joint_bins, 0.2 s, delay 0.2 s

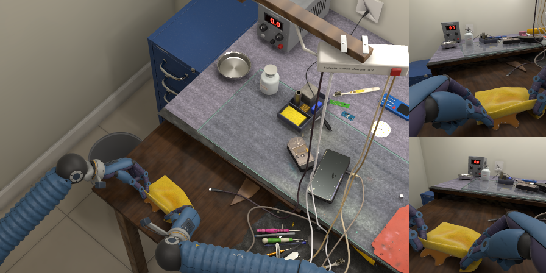R joints 90 3 -102 117 19 -83 143, 516 335 19, 15 62 -77, 99 -14 8, 0, tips 16 25 145, 15 44 143, 6 37 68, -9 36 57. L joints -12 47 30 128 79 -62 26, 516 451 18, 11 -63 -76, -99 -7 -9, 0, tips 17 -33 145, 16 -51 141, 7 -37 67, -9 -35 58. Torso joints 221. Camera -44 -324 1731, 40 37 -84, 65 -76 -2

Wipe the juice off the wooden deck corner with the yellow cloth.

125 126 131 133 132 123 130 0 128 128 128 128 128 128 128 128 128 128 128 128 119 126 137 134 130 122 131 0 128 128 128 128 128 128 128 128 128 128 128 128 129
